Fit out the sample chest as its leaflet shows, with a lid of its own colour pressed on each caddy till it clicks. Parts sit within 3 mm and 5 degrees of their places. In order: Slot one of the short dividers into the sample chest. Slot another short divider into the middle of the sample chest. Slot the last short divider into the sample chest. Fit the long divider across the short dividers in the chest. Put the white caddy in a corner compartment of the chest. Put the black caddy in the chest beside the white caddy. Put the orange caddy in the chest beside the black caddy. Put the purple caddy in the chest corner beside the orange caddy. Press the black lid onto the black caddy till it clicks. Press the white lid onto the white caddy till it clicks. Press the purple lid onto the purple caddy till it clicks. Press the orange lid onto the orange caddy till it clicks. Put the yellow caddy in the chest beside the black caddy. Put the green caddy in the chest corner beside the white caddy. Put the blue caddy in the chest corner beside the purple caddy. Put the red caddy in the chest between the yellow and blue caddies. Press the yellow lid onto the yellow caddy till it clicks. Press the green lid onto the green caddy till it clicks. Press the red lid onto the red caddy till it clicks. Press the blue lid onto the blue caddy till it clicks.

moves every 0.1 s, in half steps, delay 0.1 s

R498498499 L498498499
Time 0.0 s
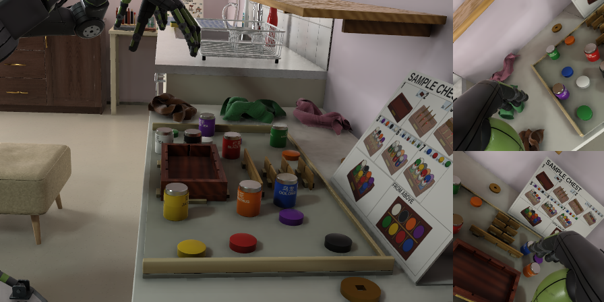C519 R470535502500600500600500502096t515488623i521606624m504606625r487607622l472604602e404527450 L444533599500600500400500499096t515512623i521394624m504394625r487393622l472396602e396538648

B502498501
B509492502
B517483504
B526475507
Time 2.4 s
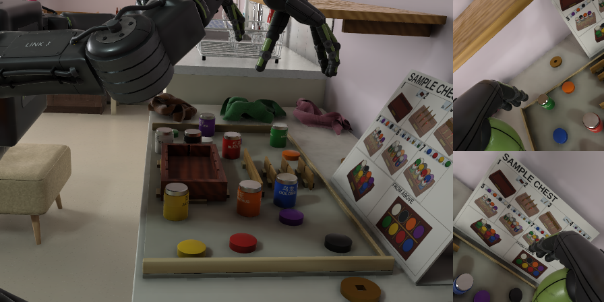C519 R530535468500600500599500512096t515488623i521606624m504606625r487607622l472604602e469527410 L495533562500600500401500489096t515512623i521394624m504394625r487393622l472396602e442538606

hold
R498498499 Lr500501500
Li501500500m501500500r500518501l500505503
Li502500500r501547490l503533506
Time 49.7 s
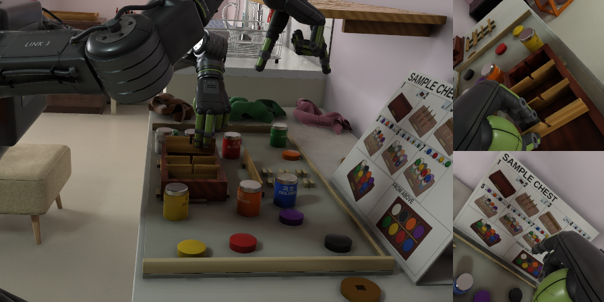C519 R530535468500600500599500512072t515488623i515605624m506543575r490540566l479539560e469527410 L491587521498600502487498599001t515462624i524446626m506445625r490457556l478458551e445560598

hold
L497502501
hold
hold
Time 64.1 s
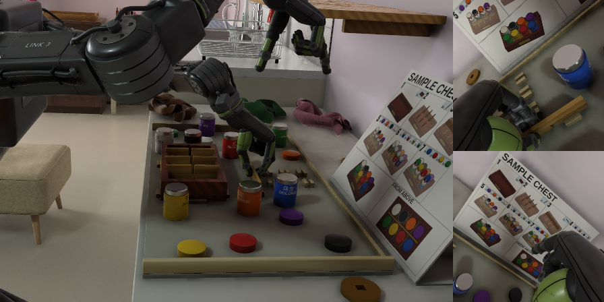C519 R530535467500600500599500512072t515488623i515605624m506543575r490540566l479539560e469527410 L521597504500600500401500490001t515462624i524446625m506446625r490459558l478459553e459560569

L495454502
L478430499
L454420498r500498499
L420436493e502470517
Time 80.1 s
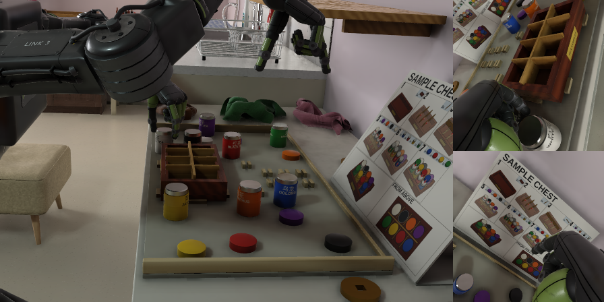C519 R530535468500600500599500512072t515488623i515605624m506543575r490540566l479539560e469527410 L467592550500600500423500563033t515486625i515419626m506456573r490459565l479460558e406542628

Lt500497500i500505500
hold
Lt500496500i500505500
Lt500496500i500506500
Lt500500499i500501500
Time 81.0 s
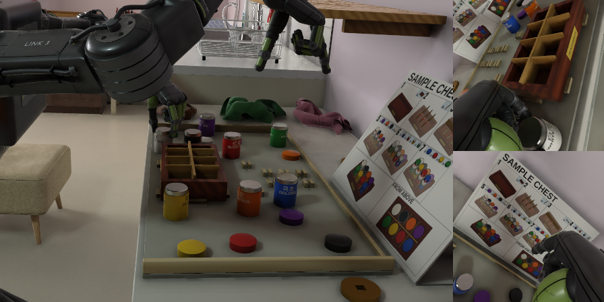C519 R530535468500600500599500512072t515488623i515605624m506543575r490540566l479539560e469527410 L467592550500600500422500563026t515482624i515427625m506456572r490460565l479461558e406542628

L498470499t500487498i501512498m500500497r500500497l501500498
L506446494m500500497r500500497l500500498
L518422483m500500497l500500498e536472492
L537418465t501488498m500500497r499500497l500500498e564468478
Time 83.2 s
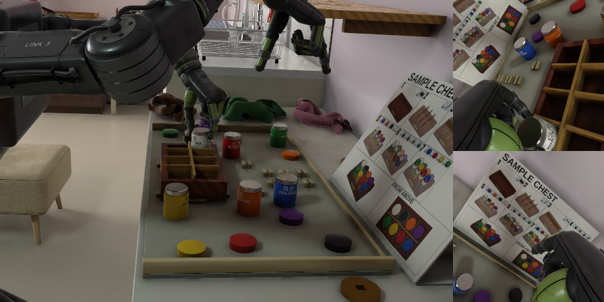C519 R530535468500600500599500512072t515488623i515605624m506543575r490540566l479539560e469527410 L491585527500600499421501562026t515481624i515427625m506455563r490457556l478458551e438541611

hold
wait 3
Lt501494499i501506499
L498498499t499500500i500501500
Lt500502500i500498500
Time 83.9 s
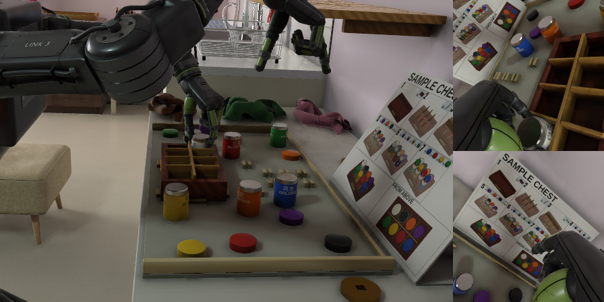C519 R530535468500600500599500512072t515488623i515605624m506543575r490540566l479539560e469527410 L491588527500600499421501561027t515482624i515426626m506455563r490457556l478458551e437542611

L500494500t500504500i500496500
L499478502t500505500i500494500m500501503r500501502l500501501
L496462507500498500500m500501506r500500504l501503503
L490452531501490498500t500502500r500501504l501502506
L483452561502482501500t500502500i500497500m500500506r500502506l501502505
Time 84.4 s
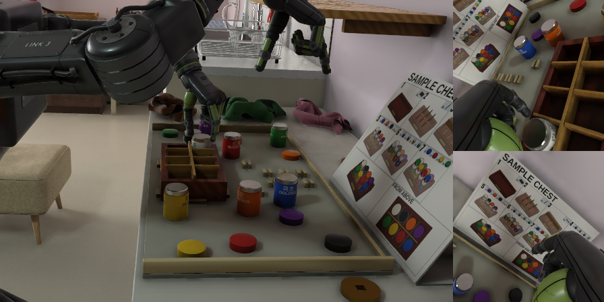C519 R530535468500600500599500512072t515488623i515605624m506543575r490540566l479539560e469527410 L491584528500600499421501561034t515487624i515420626m506456566r490458558l478459552e437541611

L477474581502476501500m500500506r500502505l500500502e441484543
L476502587502474501500r500501504l500500502e434496544
L480512571502478501500e444500533
L487508545502486501500r500500502l501501502
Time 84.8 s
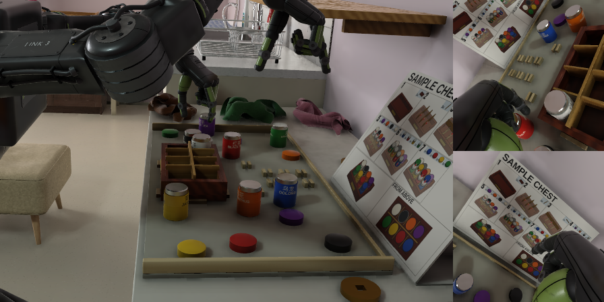C519 R529535468500600500599500512072t515488623i515605624m506543575r490540566l479539560e469527410 L487578541501600500413501549036t515488624i515418626m506457572r490460564l478461556e425538620

L493502521l500500502
L497500505500498500500
Ll500500501
hold
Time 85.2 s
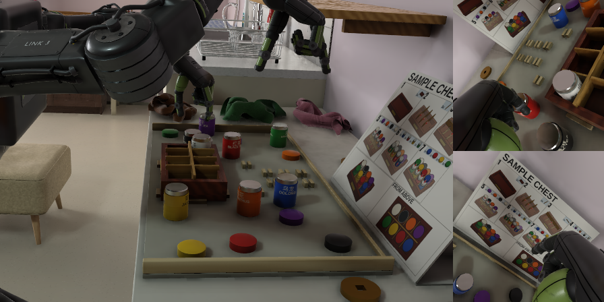C519 R530535468500600500599500512072t515488623i515605624m506543575r490540566l479539560e469527410 L485580550500600500409500541037t515489624i515418626m506456574r490460566l478461559e419538623

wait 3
L499510497
L497526496
L496538495
L497542496502500501500
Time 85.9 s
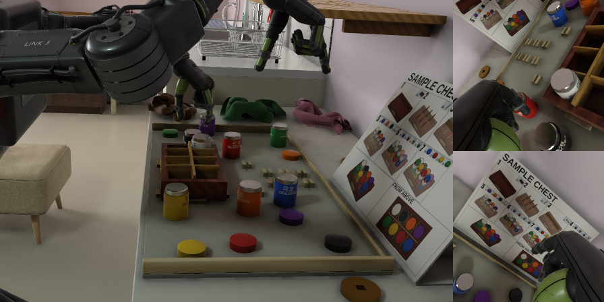C519 R530535468500600500599500512072t515488623i515605624m506543575r490540566l479539560e469527410 L485583550500600500409500541037t515489624i515417626m506456574r490460566l478461560e420539623

L497536496
L498526499500500500500t500495500i500505500
L498514499
L497506501i500505500
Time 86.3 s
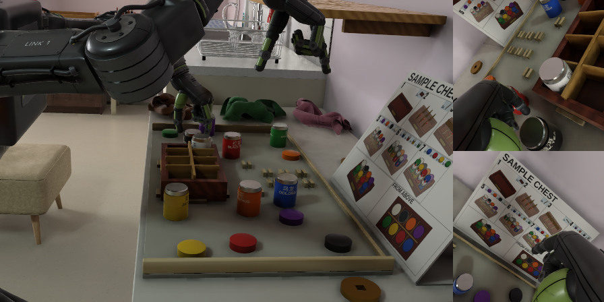C519 R530535468500600500599500512072t515488623i515605624m506543575r490540566l479539560e469527410 L485591549500600501409499541036t515488624i515418626m506456574r490460566l478461560e420542622

Lt500496500i500505500
Lt500496500i500506500
Li500506500
Lt500499500i500502500
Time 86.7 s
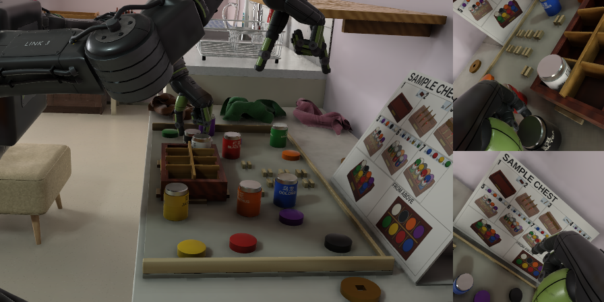C519 R530535468500600500599500512072t515488623i515605624m506543575r490540566l479539560e469527410 L485592550499600501409499541028t515483624i515424626m506456574r490460566l478461560e420543622

Lt501495499i501505499m500500499r500500499l501500499
Lt501490498i501510498m500500497r500500497l501500497
Lt501488498i501512497
Li501511498m500500497r500500497l501500497
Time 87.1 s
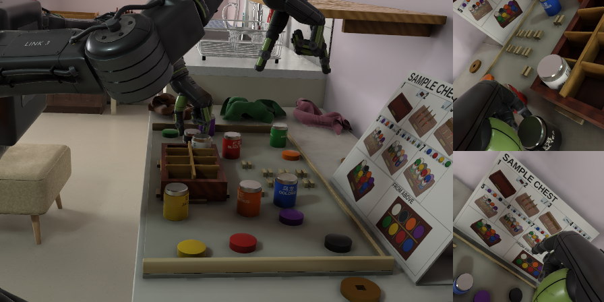C519 R530535468500600500599500512072t515488623i515605624m506543575r490540566l479539560e469527410 L485592550499600501409499541026t515482624i515426626m506456573r490460565l479461558e420543622

Lt500488498i501512498m500500497r500500497l501499497
Lm500500497
Lm500500497r500500497l500500498
R494506499500496500500t500510502i500484502 L498490499m500500497r500500497l500500498
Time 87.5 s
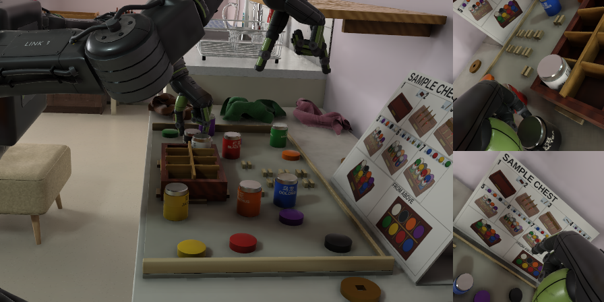C519 R530535468500600500599500512072t515488623i515605624m506543575r490540566l479539560e469527410 L485592550500600501409499541025t515482624i515427625m506456568r490460561l479460554e420543622

R487524500500488500500t500512502i500483502 L498474499
R475548500500476500500t500513501i500485501 L499452497m500500497r500499498l500499498
R463576501500462500500t500510500i500490500 L500430496
R456596502500454500500t500509500i500496500 L503414481e518462492
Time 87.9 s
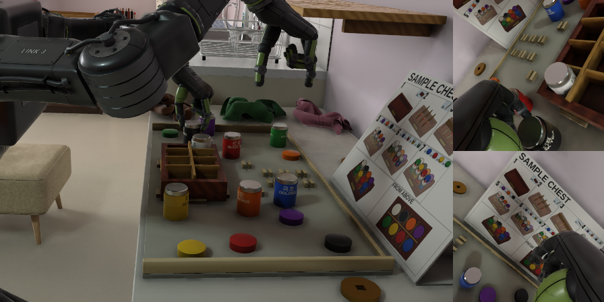C519 R526543468500600500597500525050t515501625i515588626m506543575r490540566l479539560e468531406 L485585550500600500409500541025t515482624i515427625m506456565r490459558l479460552e420541623

R454610501502452501500t500508500i500496500 L508408459498500499500m500499498r499499499l500499499
R462610500502460501500t500507500i500492500m500500499r500500499 L512418436
R473604499500472500500t500500499i500499500r501500500 L517438414
R482592500500484500500t500501500i500497500 L519464401r500499499l500499500
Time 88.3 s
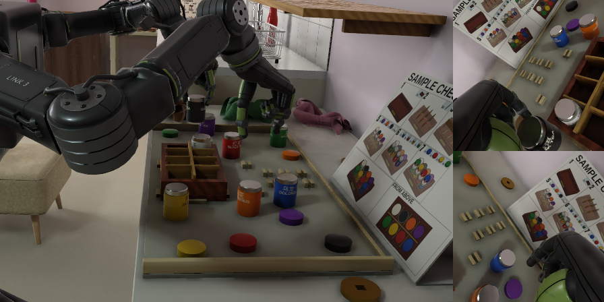C519 R517567469500600500584500554036t515510625i515580626m506543574r490540566l479539559e461546396 L487567539500600500409500541026t515482624i515427625m506455563r490458557l478459551e428533618

R491568500502492501500i500503500r500500501 L520486395
R496538500m500500501 L516512406500500500500e568488428
R497514501500500500500t500501500 L511542433
L504554463
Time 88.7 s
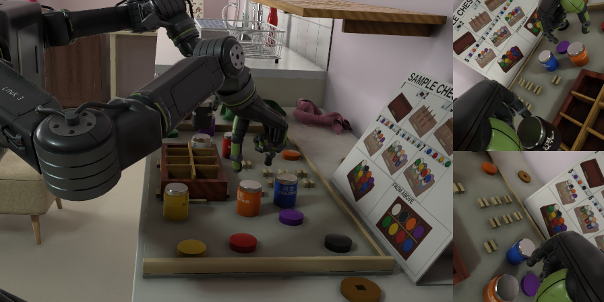C519 R516580468500600501581500559037t515510625i515582626m506543574r490540566l479539559e457553392 L491567518499600500409499541026t515482624i515427625m506455562r490458556l478458551e445528602

L499550486
L496530498
L497512501
R497498501
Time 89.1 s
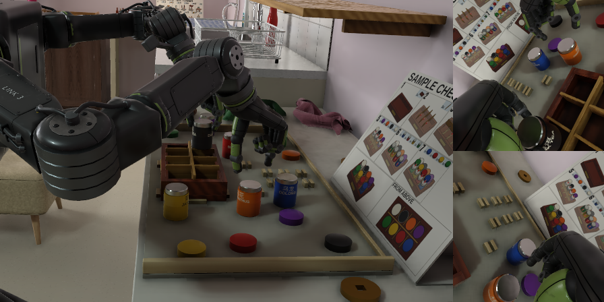C519 R516580469500600500581500559037t515511625i515582626m506543575r490540566l479539559e457553392 L492576514500600500409500541026t515482624i515427625m506455562r490458556l478458551e449533598

hold
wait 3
R497496501 L498498504
hold
hold
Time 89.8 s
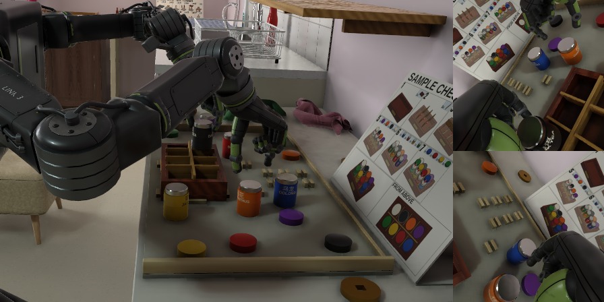C519 R516580469500600500581500559037t515511625i515582626m506543575r490540566l479539559e457553392 L492576515500600500409500541026t515482624i515427625m506455562r490458556l478458551e449533598

hold
R496510503 L500514500
R495524504 L500532500
R495538504 L500544500
R496544503 L499544502
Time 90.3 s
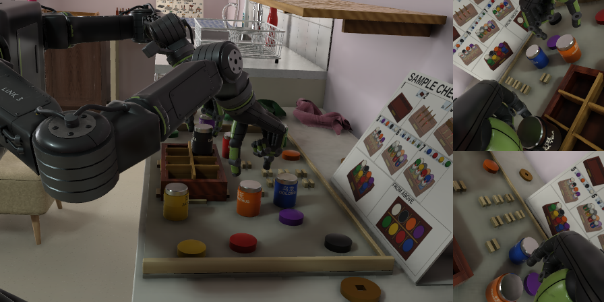C519 R516583469500600500581500559037t515511625i515582626m506543575r490540566l479539559e456554392 L492580514500600500409500541026t515482624i515427625m506455562r490458556l478458551e449536598

R497540501 L497534501
R497528501t500504500i500496500 L497522501
R497514501498500499500 L497510501
R497504501t500504500i500495500
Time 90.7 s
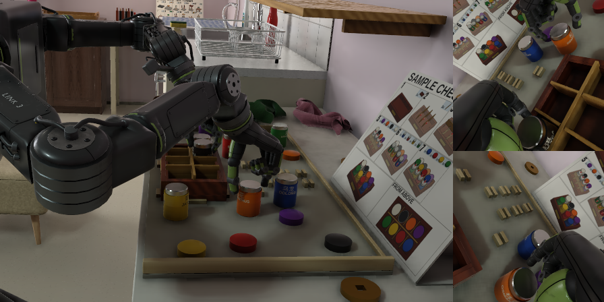C519 R515591469500600500581500559036t515511625i515582626m506543575r490540566l479539559e455558392 L492588514500600500409500541026t515482624i515427625m506455562r490458556l478458551e449540598

R497500501t500504500i500495500
Rt500504500i500494500
Rt500504500i500494500
Rt500504500i500493500
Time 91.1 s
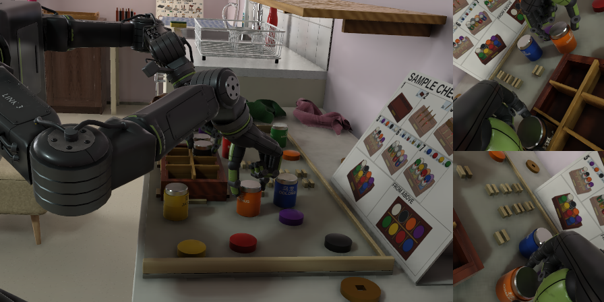C519 R515592469500600500581500559028t515517625i515575626m506543575r490540566l479539559e455558392 L492588514500600500409500541026t515482624i515427625m506455562r490458556l478458551e449541599

Rt500503499i500496499m500500499r500500499
Rt500507498i501492498m500500498r500501498l500501499
Rt500512498i501489497m500500497r500500497l501500497
Ri501489498m500500497r500500497l501500497
Rt501513498i501489498m500500497r500500497l501501497 Lt500491499i501509499
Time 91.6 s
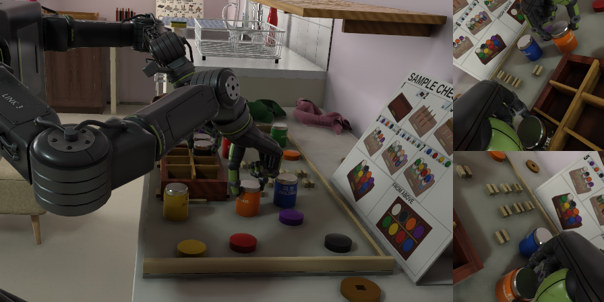C519 R515592469500600500581500559026t515517624i515572625m506543573r490540565l479539558e455558392 L492588514500600500409500541026t515482624i515427625m506455562r490458556l478458551e449541599

Rm500500497r500500497l501500497 Lt500497500i500503500
R497494501m500500497r500500497l500500498 L499496502t500501500i500499500
R497480501m500500497r500500497l500500498 Lt500503500i500497500
R497462505 L499494502t500505500i500495500
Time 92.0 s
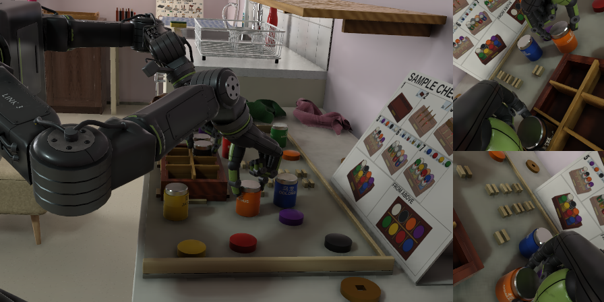C519 R515592469500600500581500559025t515518624i515573625m506543569r490540561l479539555e455558392 L492588515500600500409500541027t515483624i515426626m506455562r490458556l478458551e449541599

R489440517m500500497r500501497l500501498 L498478504t500505500i500494500m500501505r500501502l501502502
R478428529e512486507 L498460508t500502500i500496500m500501506r500502506l500501503e496474507
R461434552502500501500m500500497l500501498e527480530 L498448533m500499507r500500505l501502505e478468524
R446452576 L497446564t500502500i500497500m500500506r500501503l500501503e460470545
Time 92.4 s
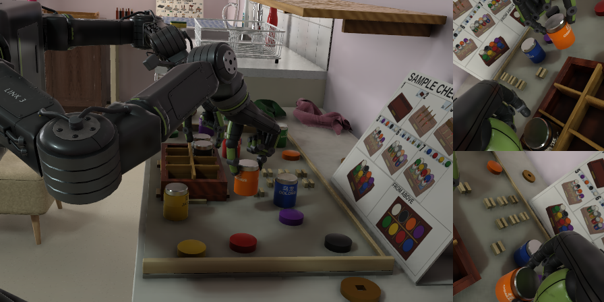C519 R513581472500600500581500559025t515518624i515573625m506543565r490540558l479540552e458554393 L492584515500600500409500541034t515487624i515420626m506456566r490459559l478459553e448538599

R440470588m500501498r500501499l500501499 L499466595m500500505r500500502l501502503
R437484589 L500492615m500501504r500500502l501501503
R442490583 L499504624r500500502
R449494570m500501500r499502499 L499506622r500500502l500500502
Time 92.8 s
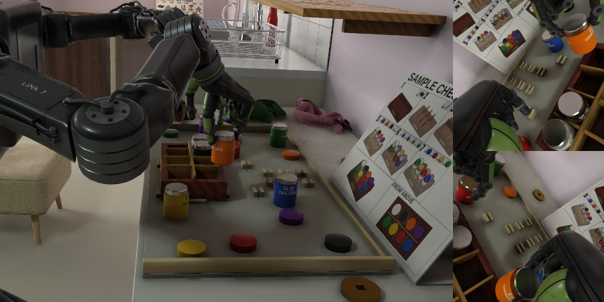C519 R501574490500600500581500559025t515518624i515573625m506544563r490541557l478542551e466551404 L493577534500600500409500541037t515489624i515417626m506456573r490459563l479461557e435535612

R465504545 L500506620r500500502
R482514522 L500506620r500500502l500500501
R492514507 L500504620e426502533
R497504501500500500500 L499504617e435500524
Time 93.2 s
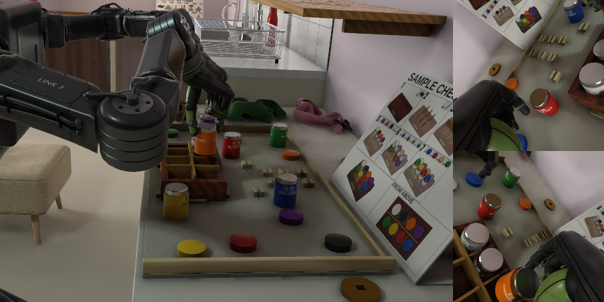C519 R493574501500600500581500559026t515518624i515573625m506545563r490543556l478542551e470552413 L493578558500600499409500541038t515489624i515417626m506457574r490459565l479461559e416538624

R499498497 L500506611e445502518
L500506598e457504513
L499502574e471500507
L498500546
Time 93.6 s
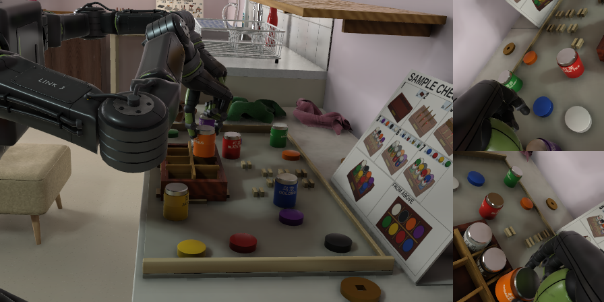C519 R493576501500600500581500559026t515518624i515573625m506545563r490543556l478542551e470552413 L493580584500600499409500541038t515489624i515417626m506457574r490459566l479461559e404538629

L499498522
hold
hold
hold
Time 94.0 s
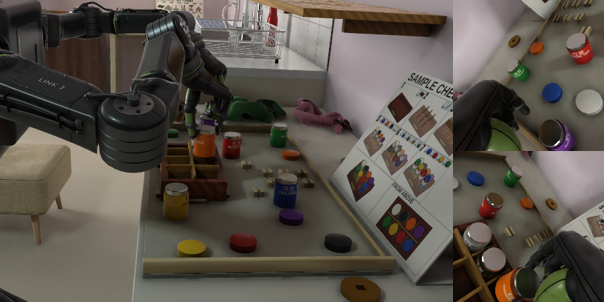C519 R493576501500600500581500559026t515518624i515573625m506545563r490543556l478542551e470552413 L493580593500600499409500541038t515489624i515417626m506457574r490459566l479461559e401538629

hold
hold
R497498496 L498496495
L499496493
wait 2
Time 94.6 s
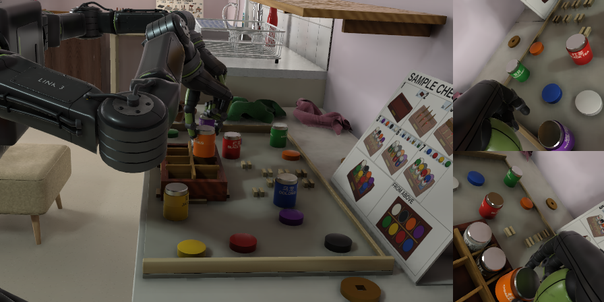C519 R493576501500600500581500559026t515518624i515573625m506545563r490543556l478542551e470552413 L493580592500600499409500541038t515489624i515417626m506457574r490459566l479461559e402538629

hold
R501516498498500499500 L497508494
R503534499 L494522490
R501544498498500499500 L494534490503498499500
